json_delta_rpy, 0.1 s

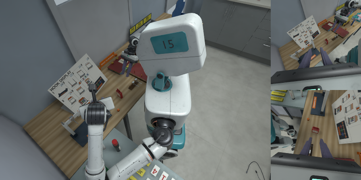R 341 -299 181, 25 44 -86, 88 -48 1, 36. L 373 115 416, 35 -61 -71, -87 -50 0, 38. Base. Camera 106 470 1012, 13 -59 -79, -99 -15 -5

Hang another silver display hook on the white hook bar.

{"right": {"position": {"x": -13.1, "y": -11.4, "z": -15.7}}}
